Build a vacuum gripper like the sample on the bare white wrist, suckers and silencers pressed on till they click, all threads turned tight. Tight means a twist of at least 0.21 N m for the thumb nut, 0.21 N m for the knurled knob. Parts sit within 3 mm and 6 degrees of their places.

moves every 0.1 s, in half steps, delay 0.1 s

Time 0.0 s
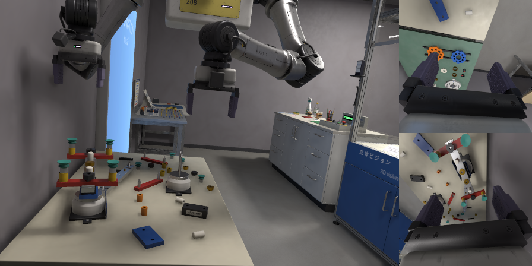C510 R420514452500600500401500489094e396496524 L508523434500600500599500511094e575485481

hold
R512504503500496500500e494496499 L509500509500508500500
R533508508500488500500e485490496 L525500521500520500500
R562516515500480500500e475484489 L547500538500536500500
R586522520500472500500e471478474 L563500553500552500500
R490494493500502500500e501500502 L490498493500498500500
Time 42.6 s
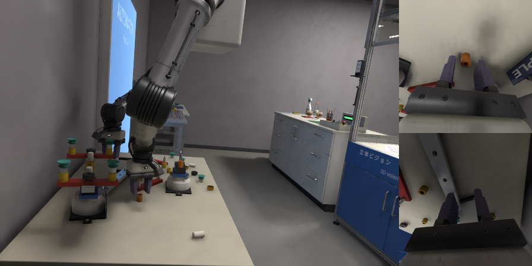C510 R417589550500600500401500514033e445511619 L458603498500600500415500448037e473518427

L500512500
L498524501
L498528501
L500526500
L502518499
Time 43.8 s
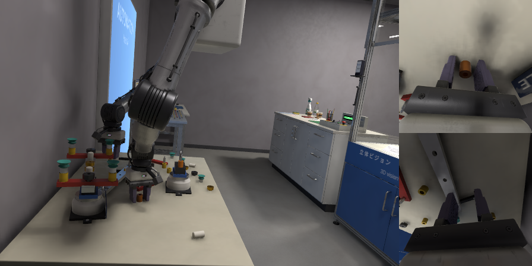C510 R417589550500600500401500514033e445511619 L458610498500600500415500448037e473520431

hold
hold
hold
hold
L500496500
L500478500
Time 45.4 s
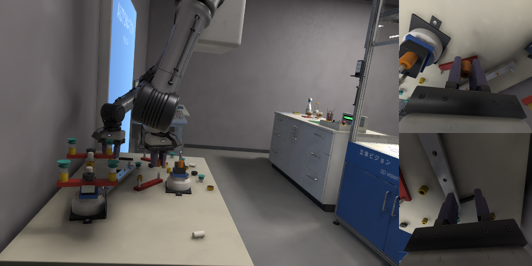C510 R417589550500600500401500514033e445511619 L471581518500600500415500448019e475522437

L549450575
L549454575e512516578
L547460572
L538472559
L529486543
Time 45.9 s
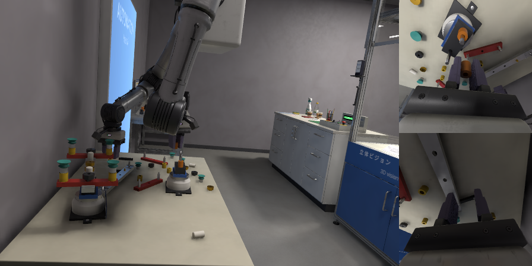C510 R417589550500600500401500514033e445511619 L484568538500600500415500448019e479527456

L517500524
L508506511
L502506503
L500504500
L500502500
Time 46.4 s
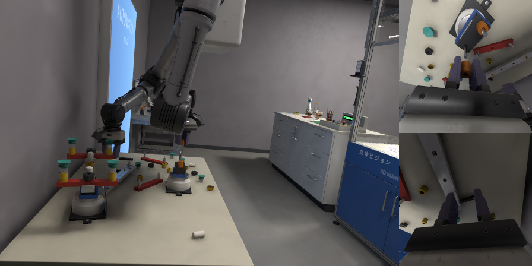C510 R417589550500600500401500514033e445511619 L488567545500600500415500448019e481528463

hold
hold
L500512500
L499524498
L499526498
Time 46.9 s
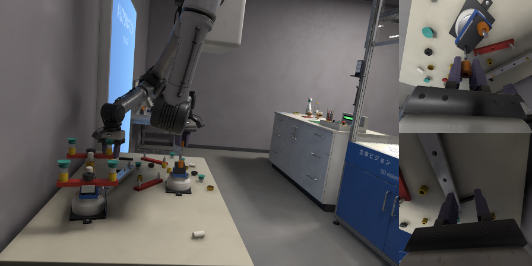C510 R417589550500600500401500514033e445511619 L488570545500600500415500448019e482528463

L500520500
L500516500
L500514500
L500508500
hold
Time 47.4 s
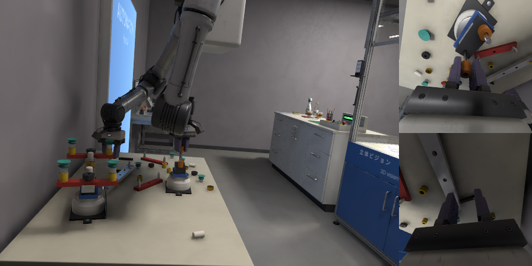C510 R417589550500600500401500514033e445511619 L488575544500600500415500448019e482528463

L500500500
hold
L500502500
L500514500
L500530500
L500542500
L500546500
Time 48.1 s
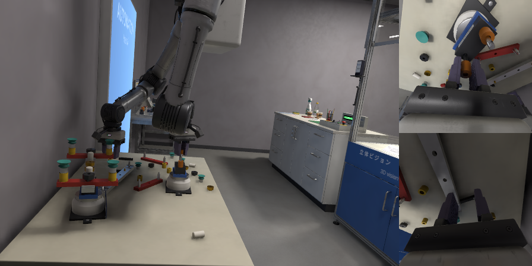C510 R417589550500600500401500514033e445511619 L488579544500600500415500448019e483528463

L500534500e498500504
L500520500500500500513e495500503
L499510498
hold
L502502499
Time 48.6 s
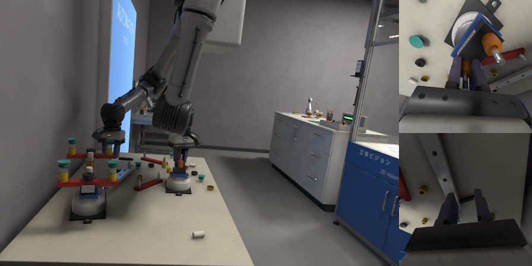C510 R417589550500600500401500514033e445511619 L488586544500600500415500448027e483528463

hold
hold
R502500499500502500516 L500496500
R510512490 L500478500
R521526478 L500458500500500500513
R533542464 L500438500
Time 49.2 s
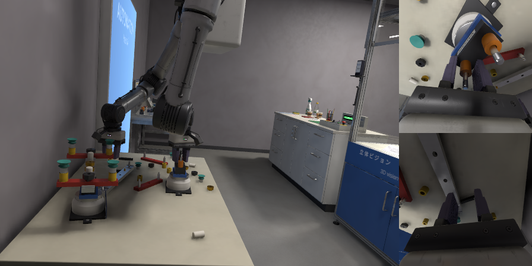C510 R418590549500600500401500514033e445511619 L488584544500600500415500448032e483528463

R541552454 L502430499
R537548459 L513448498500496500500
R528534470 L529474496500490500500
R516518484 L558500495500482500500e539506496
R510510493 L585520491499476498500
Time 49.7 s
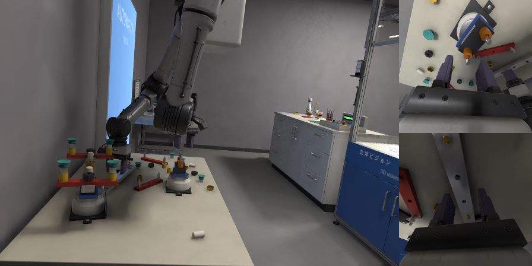C510 R426602539500600500401500514049e450518608 L491570544500600501416500445045e485529462

L595534488499474498500
R502500499 L592544488500474500500
L579560490501474502500
L566576492500474500500e552498500
L545588495500474500500e537498508
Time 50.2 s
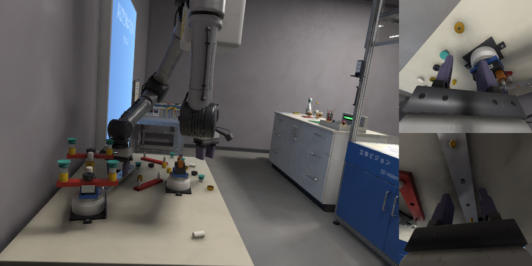C510 R428603538500600500401500514049e450519607 L516583541500600500434500425045e506530461

L528590497500478500500e528498515
L515578497500484500500e516498516
L504558499500488500500
L500536500502492499500
L500516500
